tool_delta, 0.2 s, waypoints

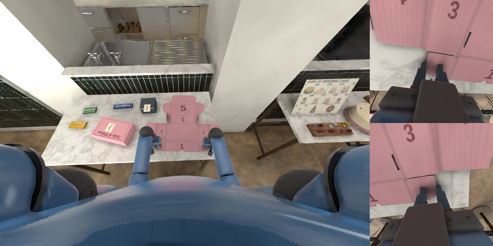R 158 851 288, -7 100 0, 100 7 -2, 27. L -200 851 296, 7 100 0, 100 -7 -2, 27. Base. Head 0 60. Camera 865, 0 87 50, 100 0 0

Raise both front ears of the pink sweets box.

R500494489501500500498 L500506490499500500498 B500500500 E499500
